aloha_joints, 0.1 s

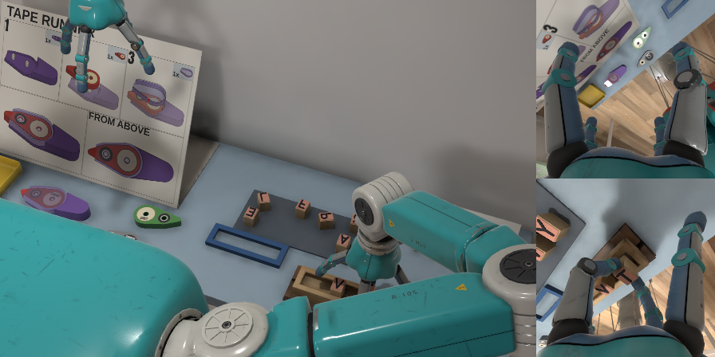R joints 86 88 -98 124 -89 66 54, 371 -363 857, 0 0 -100, -100 4 0, 22, tips 0 -17 123, 84 0 118, 0 18 123, -81 0 118. L joints 121 46 -84 83 -57 97 -27, 450 105 1140, 0 0 -100, 0 -100 0, 126, tips 0 73 123, 73 0 123, 0 -73 123, -73 0 123. Torso joints 388. Camera -290 -435 1809, 64 24 -73, 35 -94 0
[2.119, 0.804, -1.466, 1.451, -1.002, 1.687, -0.467, 1.00, 0.000, 0.073, 0.123, 0.073, 0.000, 0.123, 0.000, -0.073, 0.123, -0.073, 0.000, 0.123, 1.506, 1.528, -1.710, 2.156, -1.547, 1.150, 0.942, 0.17, 0.000, -0.017, 0.123, 0.084, 0.000, 0.118, 0.000, 0.018, 0.123, -0.081, 0.000, 0.118, 0.388]

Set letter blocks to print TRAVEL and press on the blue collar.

[2.119, 0.804, -1.466, 1.451, -1.002, 1.687, -0.467, 1.00, 0.000, 0.073, 0.123, 0.073, 0.000, 0.123, 0.000, -0.073, 0.123, -0.073, 0.000, 0.123, 1.490, 1.520, -1.715, 2.153, -1.564, 1.135, 0.948, 0.06, 0.000, -0.011, 0.121, 0.088, 0.000, 0.115, 0.000, 0.010, 0.120, -0.082, 0.000, 0.118, 0.388]
